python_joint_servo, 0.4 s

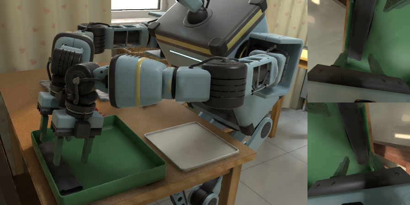R joints 128 3 -92 60 83 -83 -26, 657 -3 71, 22 -1 -98, 97 -13 22, 59. L joints 131 20 -98 72 88 -78 -45, 668 117 69, 22 -2 -98, -97 12 -22, 59. Torso joints 283. Base. Camera 919 730 506, -58 -71 -40, -78 62 5
right.servo_j([2.230, 0.054, -1.613, 1.041, 1.447, -1.454, -0.446])
right.gripper.move(0.059)
left.servo_j([2.279, 0.354, -1.702, 1.250, 1.531, -1.360, -0.790])
left.gripper.move(0.059)
torso.move(0.283)
base.move(0.000, 0.000, 0.000)

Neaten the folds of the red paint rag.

right.servo_j([2.283, 0.050, -1.606, 1.031, 1.523, -1.504, -0.465])
right.gripper.move(0.056)
left.servo_j([2.317, 0.347, -1.671, 1.229, 1.584, -1.440, -0.811])
left.gripper.move(0.056)
